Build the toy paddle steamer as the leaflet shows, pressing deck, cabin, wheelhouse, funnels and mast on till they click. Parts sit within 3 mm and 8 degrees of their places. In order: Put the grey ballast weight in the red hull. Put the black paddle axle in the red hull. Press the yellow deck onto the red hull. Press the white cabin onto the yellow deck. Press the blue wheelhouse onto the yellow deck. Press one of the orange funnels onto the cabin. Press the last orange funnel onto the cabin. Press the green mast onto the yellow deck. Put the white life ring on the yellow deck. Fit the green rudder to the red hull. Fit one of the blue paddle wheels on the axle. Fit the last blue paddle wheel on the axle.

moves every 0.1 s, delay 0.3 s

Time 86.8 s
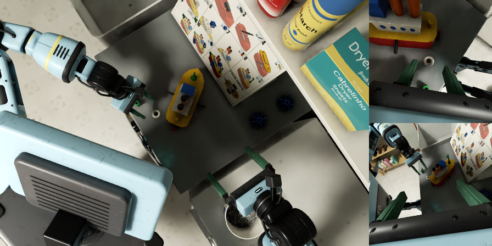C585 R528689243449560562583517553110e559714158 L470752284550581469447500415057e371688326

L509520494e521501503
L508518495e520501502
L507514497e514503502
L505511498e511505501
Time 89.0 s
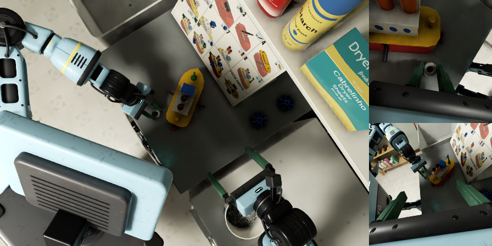C585 R528689243449560562583517553110e559714158 L476761281550581469448500415030e382689328

L504484492501482500500e514489498
L507484494501481500500e517489499
L510486495500482500500e523491498
L512487496500482500500e527490497
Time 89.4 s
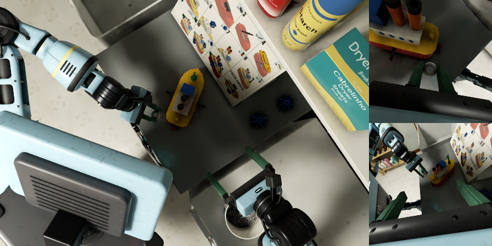C585 R528689243449560562583517553110e559714158 L477751278555581480467499406030e383684327

L512488496500482500500e528487496
L511488494500482500500
L509488492500482500500
L506488491500482500500
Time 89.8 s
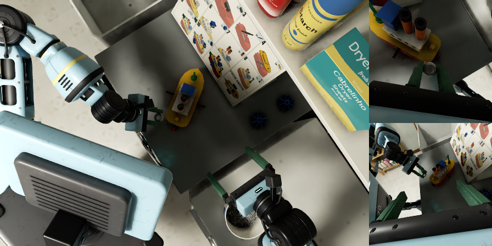C585 R528689243449560562583517553110e559714158 L481744275558581497494500400030e392679326

L503489491500481500500
L501491491500481500500e531483486
L501494495500482500500e527484485
L503497499501482500500
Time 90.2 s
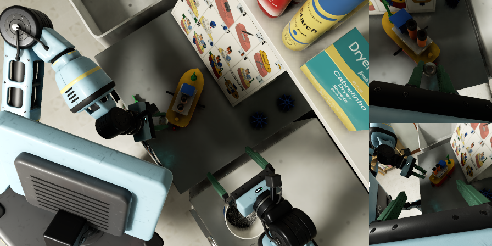C585 R528689243449560562583517553110e559714158 L485739272557581512521500402030e405674323

L508500504501482500500
L512503507500482500500
L515506509500482500500
L515509510500482500500
